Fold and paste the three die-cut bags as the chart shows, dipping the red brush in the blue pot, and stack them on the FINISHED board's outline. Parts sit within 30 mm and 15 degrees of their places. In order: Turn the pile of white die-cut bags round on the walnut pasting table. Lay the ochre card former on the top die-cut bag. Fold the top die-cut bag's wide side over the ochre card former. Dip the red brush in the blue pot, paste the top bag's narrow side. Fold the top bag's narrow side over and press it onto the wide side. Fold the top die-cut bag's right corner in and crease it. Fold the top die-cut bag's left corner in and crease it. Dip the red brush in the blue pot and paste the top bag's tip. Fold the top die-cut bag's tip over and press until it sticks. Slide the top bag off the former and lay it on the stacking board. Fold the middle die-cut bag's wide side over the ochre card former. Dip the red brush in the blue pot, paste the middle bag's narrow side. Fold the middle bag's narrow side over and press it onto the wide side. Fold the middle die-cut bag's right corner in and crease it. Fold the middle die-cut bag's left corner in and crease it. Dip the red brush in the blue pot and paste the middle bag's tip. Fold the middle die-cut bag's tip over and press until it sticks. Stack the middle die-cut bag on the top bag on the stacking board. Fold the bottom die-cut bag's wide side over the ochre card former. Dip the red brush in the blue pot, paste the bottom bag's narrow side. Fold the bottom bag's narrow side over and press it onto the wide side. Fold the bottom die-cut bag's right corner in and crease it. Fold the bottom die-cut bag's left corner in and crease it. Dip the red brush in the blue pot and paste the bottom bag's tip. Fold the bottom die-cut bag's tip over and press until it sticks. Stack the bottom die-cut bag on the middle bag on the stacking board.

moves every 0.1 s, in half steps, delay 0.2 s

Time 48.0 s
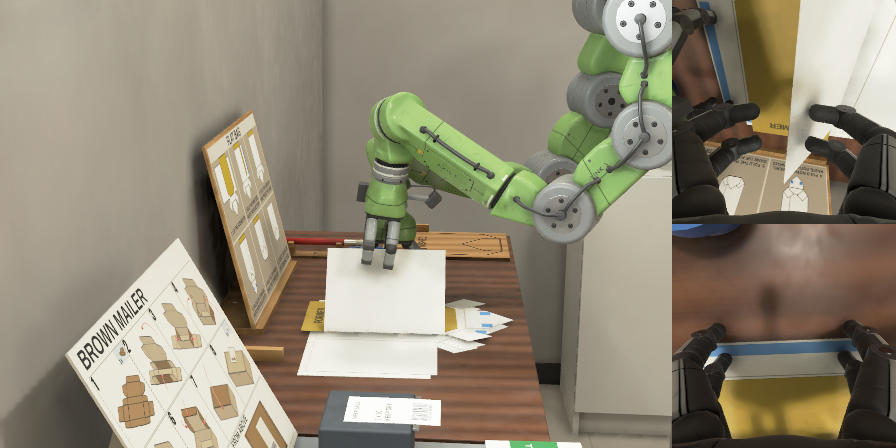C513 R522654748500600499600500492119t518433647i518568647m482569647r482431646e596605761 L515632714487598515495515401044t518530631i518470631m482470631r482530630e588600676

Rm500495501 L505588548
L505584528
Rt500499500r500505502 L503554512
Rr500505502 L501518503
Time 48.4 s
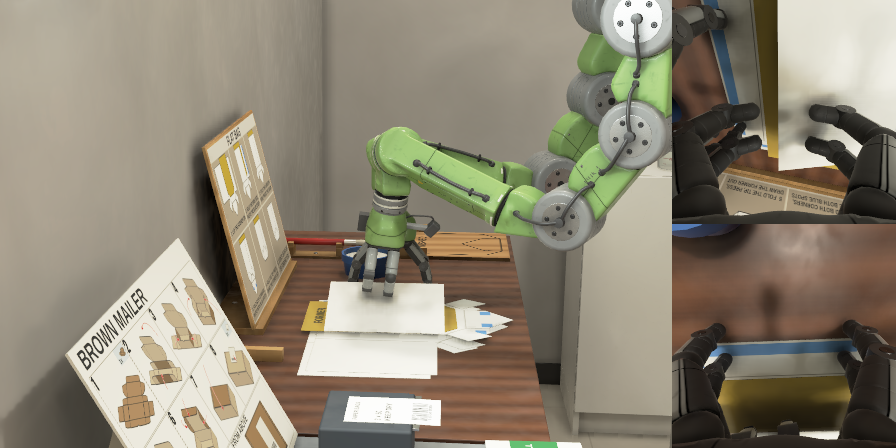C513 R522654748500600499600500492119t518433647i518568647m482569646r482432646e596605761 L515646725488598519494518402044t518530631i518470631m482470631r482530630e589603678

Rm500495502 L501502498
hold
L504500495
R503508499 L521500472
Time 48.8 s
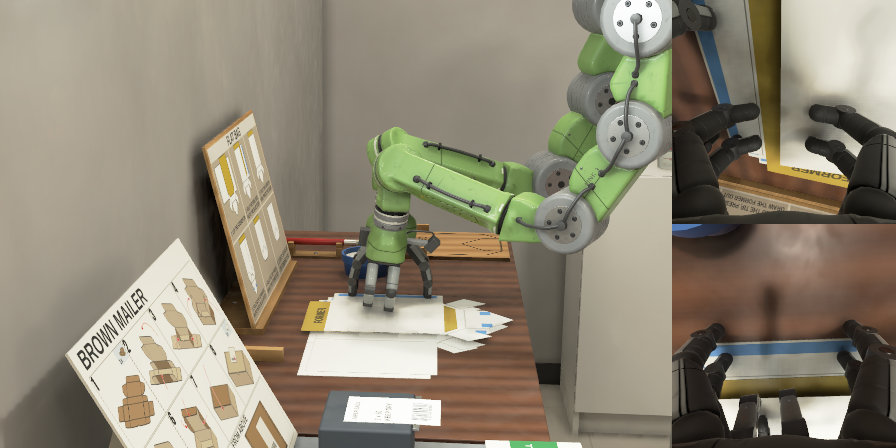C513 R522654748500600499600500492120t518432646i518568647m482568646r482432647e596605761 L516653727488597519494519402044t518530631i518470631m482470631r482530630e590604678

R504512500 L539502447501500503500
L548504436
Rm500493502 L548504436
R504512500 L548504438
